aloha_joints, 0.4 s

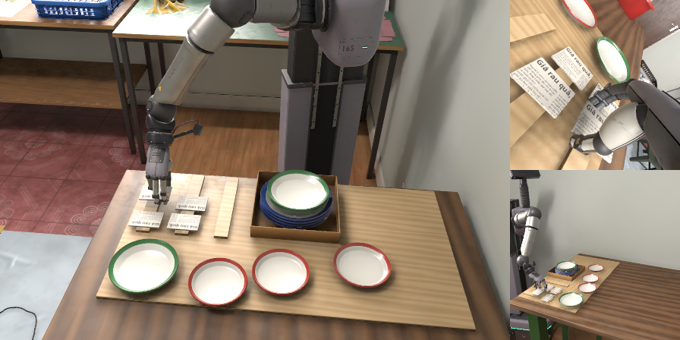R joints 119 35 -47 97 -68 47 47, 348 -521 45, 0 0 -100, 97 -26 0, 47, tips 13 10 104, 20 69 105, 5 70 105, -8 34 52. Torso joints 742. Base. Camera 1228 -450 796, -77 13 -62, 16 99 1
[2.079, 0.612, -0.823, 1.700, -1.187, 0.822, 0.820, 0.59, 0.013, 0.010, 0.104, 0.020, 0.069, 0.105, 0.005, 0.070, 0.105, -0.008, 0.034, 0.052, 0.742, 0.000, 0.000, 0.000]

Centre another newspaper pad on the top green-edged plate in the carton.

[2.241, 0.412, -0.862, 1.951, -1.140, 0.805, 0.817, 0.40, 0.013, 0.014, 0.104, 0.019, 0.067, 0.105, 0.005, 0.069, 0.105, -0.009, 0.034, 0.053, 0.742, 0.000, 0.000, 0.000]
